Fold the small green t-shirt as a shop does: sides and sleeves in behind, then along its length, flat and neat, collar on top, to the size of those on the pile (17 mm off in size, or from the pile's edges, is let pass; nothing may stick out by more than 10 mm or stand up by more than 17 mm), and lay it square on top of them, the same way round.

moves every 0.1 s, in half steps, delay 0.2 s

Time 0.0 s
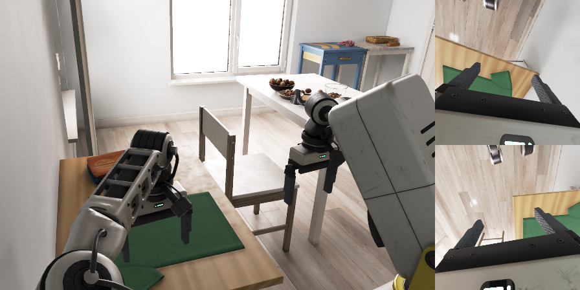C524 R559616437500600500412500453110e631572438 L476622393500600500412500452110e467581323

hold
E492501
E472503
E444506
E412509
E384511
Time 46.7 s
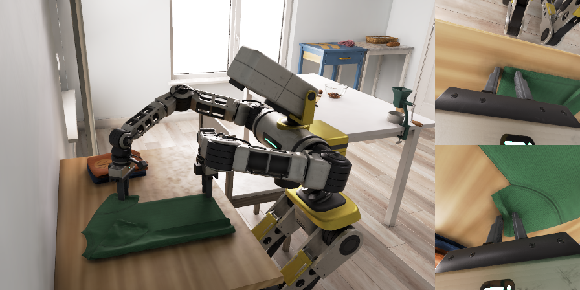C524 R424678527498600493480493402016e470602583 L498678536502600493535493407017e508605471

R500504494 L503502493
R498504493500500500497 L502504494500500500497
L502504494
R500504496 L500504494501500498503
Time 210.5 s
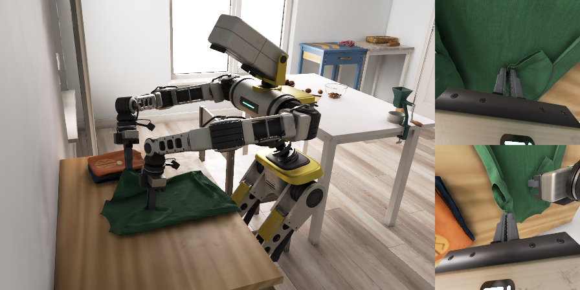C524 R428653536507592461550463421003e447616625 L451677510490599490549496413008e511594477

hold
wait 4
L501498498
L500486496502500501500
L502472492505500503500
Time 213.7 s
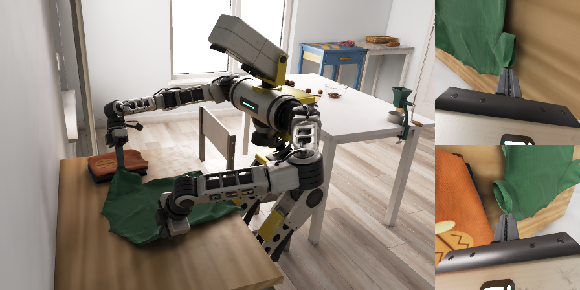C524 R417661553519582446546444431003e451622638 L470665458467585540537551422003e558603446

R493510512 L509526480505502503500e507548504
R493508510498500499500 L509522484504500502500e510566507
R494506506498500499500 L507518488e510564510
R498502504 L505510491502498501500e503536506
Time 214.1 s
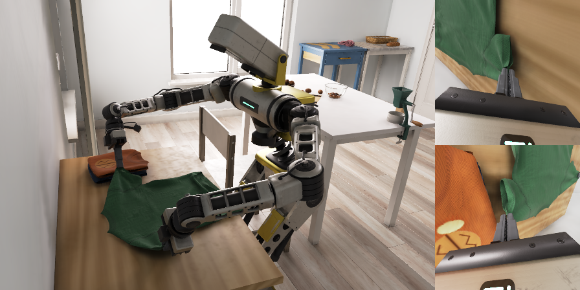C524 R415664556521581445545442432003e452623639 L472671454465583544535555424003e560614447

hold
L500498500500500500500
hold
hold
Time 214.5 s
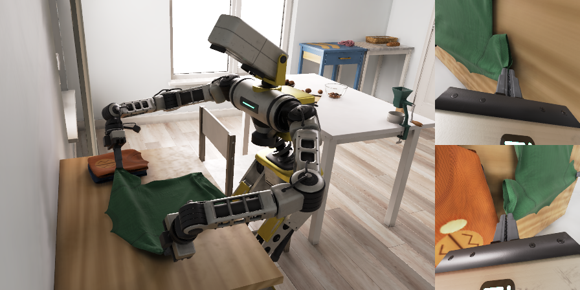C524 R415664556521581445545442432003e452623640 L472672452465582545535556425003e561618448

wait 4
R504504497501502498500 L502504501502498496500
R508510498504504497500 L504508502504494493500
R511516497506504494500 L505512503506490492500
R513516498506506494500 L508514502507486490500
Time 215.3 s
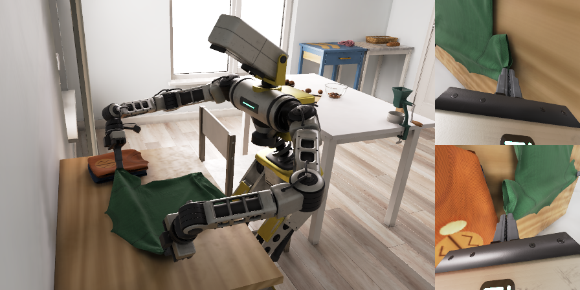C524 R416665556521581445543442431003e452623640 L473673453466583545538556426003e560618448

R513516498507506495500 L508512502507488490500
R508512498505504496500 L505508503504492493500
L501504503502496496500
R503502499 L499498502501498498510
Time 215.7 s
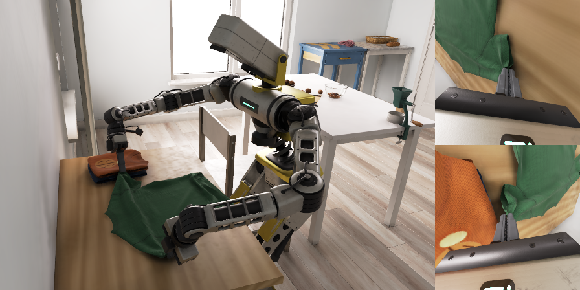C524 R418668555522583448538444427003e452624639 L474676453468583546548556433003e560619448

L497494501500500500507
L498494499500500500507
L503496495
L508496486500500500504
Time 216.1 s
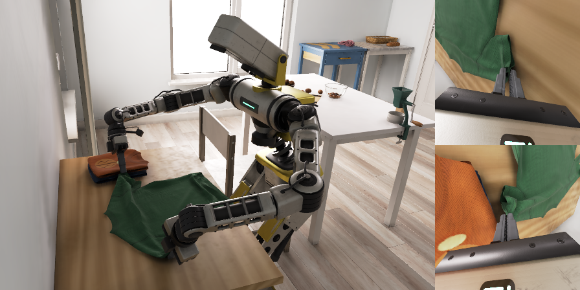C524 R418669555522582448538443427003e452624639 L474675453468583546549556433018e560619448

L511494479
L512492477
L515484485499496497500
L514476496501492494500
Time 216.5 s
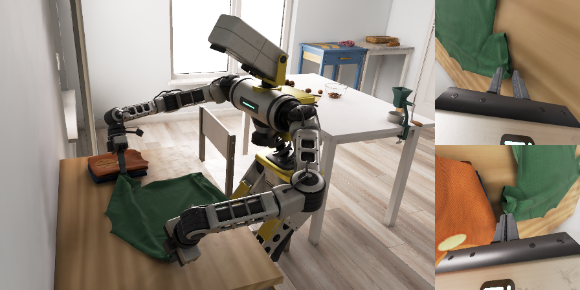C524 R418669555522582448538443427003e452624639 L476674449468583546549556433022e561618448

L514472503502492492500
L513470505500492491503
L516470504500490491500
L519472508500488491500
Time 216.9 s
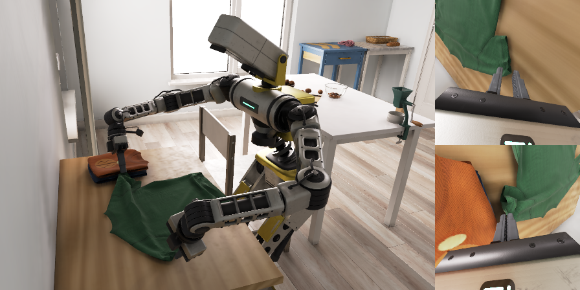C524 R418669555522582448538443427003e452624639 L479668449470584544556554436025e565615446

L521476511501486489500
L523480517501484489500
R500500500502502501500 L522482527500480487500
L520480538500478487503
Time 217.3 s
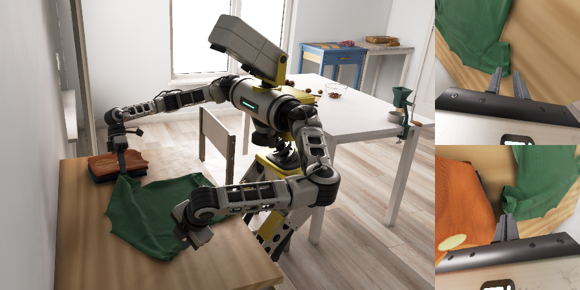C524 R418669555522582448538443427003e452624639 L484662452471586542566549443025e570612445

R499500502500500500500 L520480552500478487500
L520482561500478487500
R500500500 L517484570501478485500
L515484578503476486500
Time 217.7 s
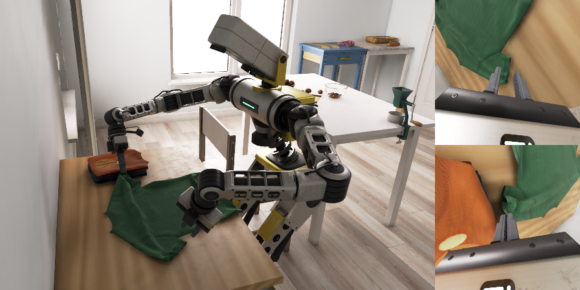C524 R418669555522583448538444426003e452624639 L488658463474589537579541456028e575609445

L514486585501476485500
L514488589501476485500
L512490593502474483500e471490498
L512490593502474483503e464494499
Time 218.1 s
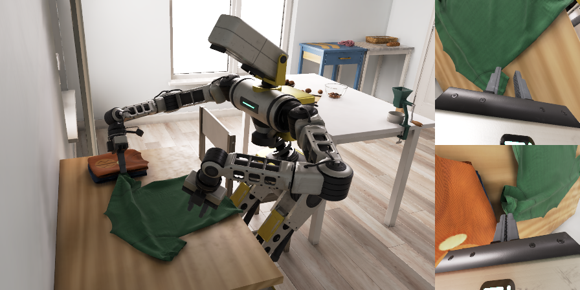C524 R418669555522583448538444426003e452624639 L491655481478592533590532471028e573608445

L510492587501474485500e459500501
L509498580501474485500
L508500574500476487500
L508502574499476488500
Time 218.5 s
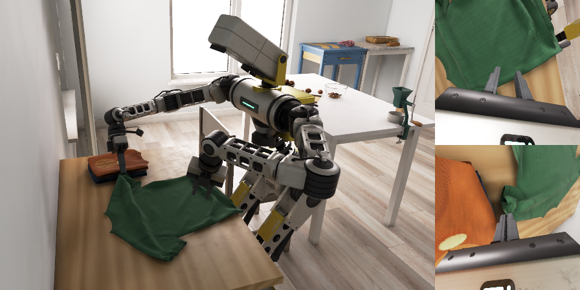C524 R418669555522583448538444426003e452624639 L494654500483594530597521490031e564607445

L507504572499474488500
L506504569498474487500
L504506568497476489500
L503508567498478490500
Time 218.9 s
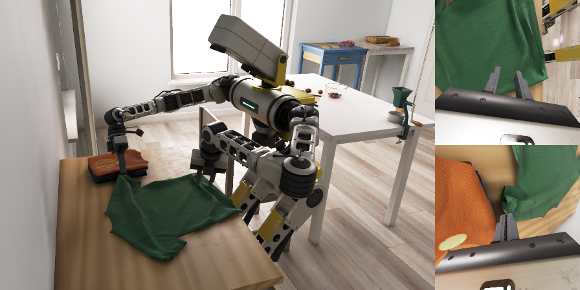C524 R418669555522583448538444426003e452624639 L495654516486596525599512508031e550608448

L503510565498478490500
L503512563498478490500
L502512560500478491500
L499512556500480491500
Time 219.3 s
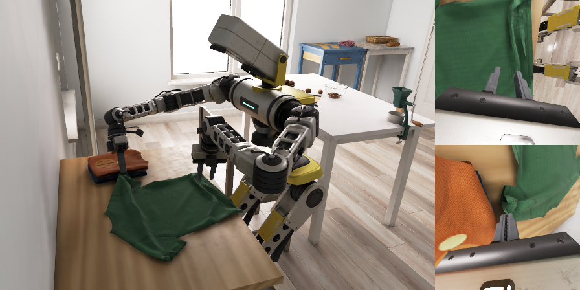C524 R418669555522583448538444426003e452624639 L496656531490597521597505524031e535610455

L500512555498482490500
L499514552498482492500
L498514546499484493500
L498512542499486493500
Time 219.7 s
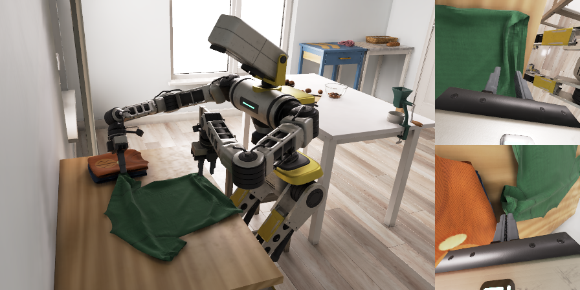C524 R418669555522583448538444426003e452624639 L496659543493598519592499539031e523613464

L500512538498486495500
L498510533500488496500
L499506520
L499502506500498500500
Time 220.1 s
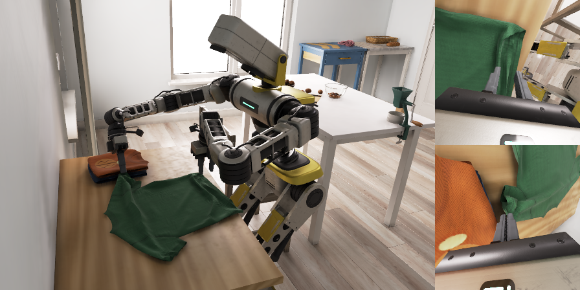C524 R418669555522583448538444426003e452624639 L496662551496598518588495548031e516615472

hold
hold
L495504509498500499500
L490508519496500498500
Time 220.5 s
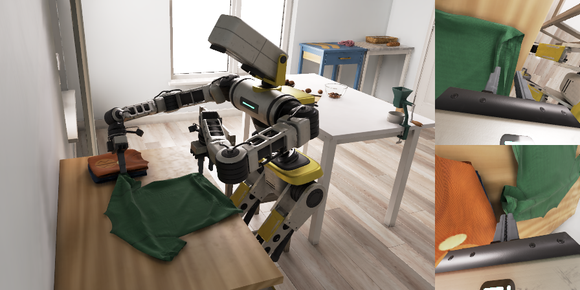C524 R418669555522583448538444426003e452624639 L495662552496598518587495549031e515615473

L486512526495500497500
L485514528493502496500
L485518528491502495500
L486520526493500496500
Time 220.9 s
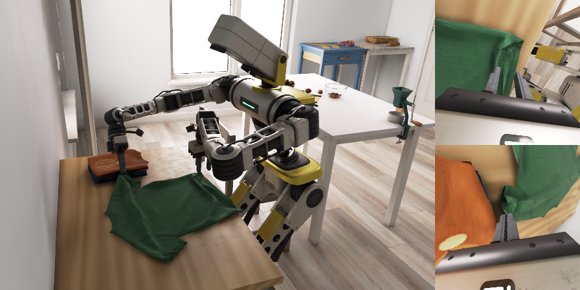C524 R418669555522583448538444426003e452624639 L493665558498599514587495548031e510615480

L488522523493500496500
L491522516491500495500
L495524509493500496500
L496524503496500498500
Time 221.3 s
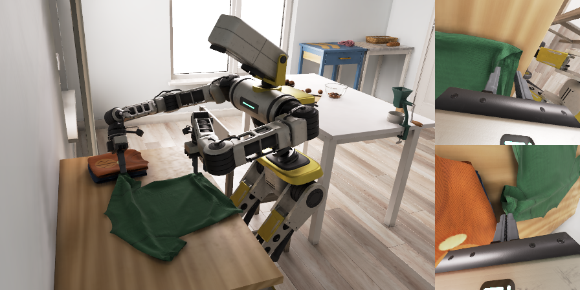C524 R418669555522583448538444426003e452624639 L490669563502600507587495549031e506616488

L499524502
L500524500
L500522500
L498518499500500500493
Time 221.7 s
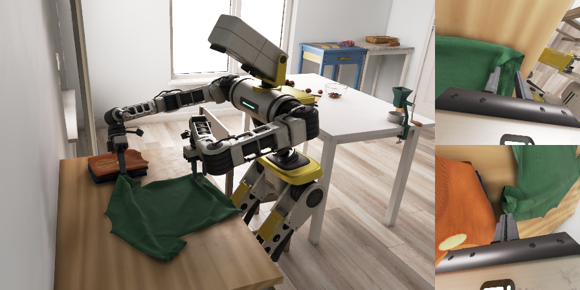C524 R418669555522583448538444426003e452624639 L490675563503600506587495549031e506619490

L496510498
L495502497500500500494
L495500497
L495500497500500500493
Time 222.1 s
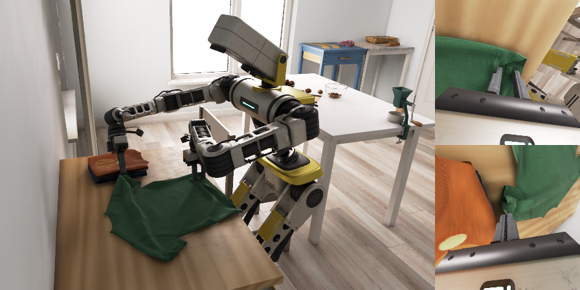C524 R418669555522583448538444426003e452624639 L489677563503600506587495549018e506620490

L495500497
L495500497500500500497
L496500498
L496500498
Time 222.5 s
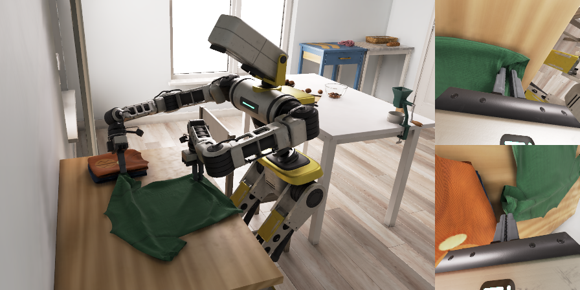C524 R418669555522583448538444426003e452624639 L488677562503600506587495549006e506619490

L496500498500500500495
hold
hold
hold
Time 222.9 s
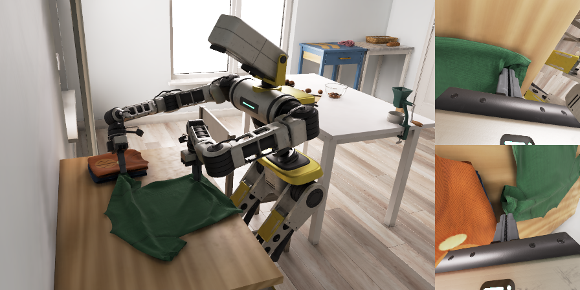C524 R418669555522583448538444426003e452624639 L487677562503600506587495549002e506619490

L502498501
L504494502
L506488501
L510486503
L512488504
L515492506
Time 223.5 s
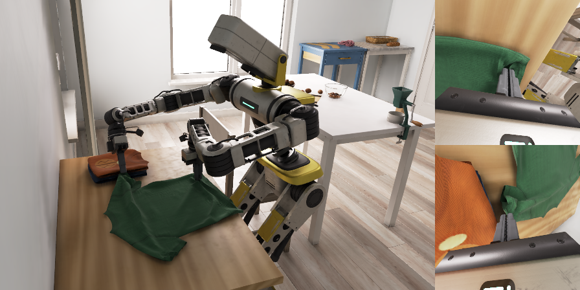C524 R418669555522583448538444426003e452624639 L489675562503600506587495549002e506618489

L517496507
L519502508
L519504510
L518506509
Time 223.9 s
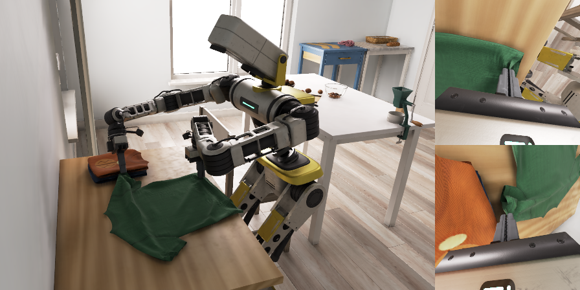C524 R418669555522583448538444426003e452624639 L492674563503600506587495549002e506618490

L515506506
hold
L504502502
hold
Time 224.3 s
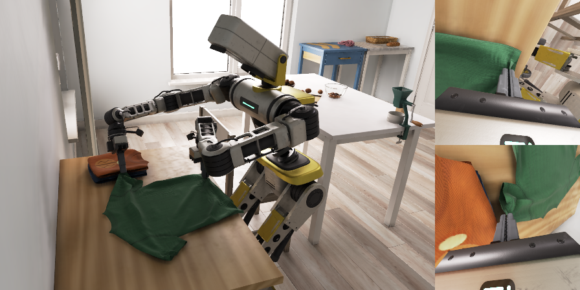C524 R418669555522583448538444426003e452624639 L495675565503600506587495549002e506619491

hold
hold
L504504502
L509506505500500500514
L512508507
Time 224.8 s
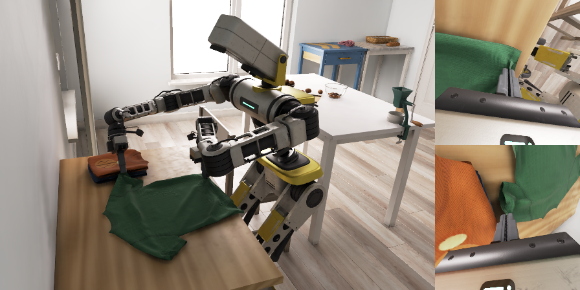C524 R418669555522583448538444426003e452624639 L496676565503600506587495549002e506620491

L513506509500500500520
L517504511
L521502511
L525502513
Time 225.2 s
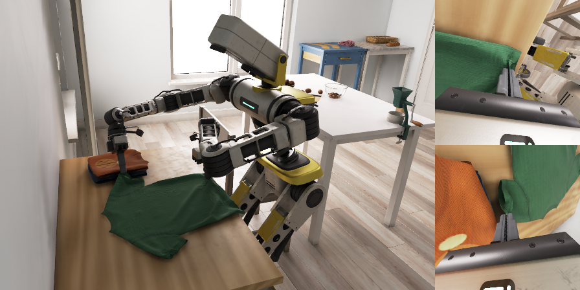C524 R418669555522583448538444426003e452624639 L499677567503600506587495549002e505621492

L523498512500502500500
L515492510500508500500
L503486506500514500500
L497482505500516500500
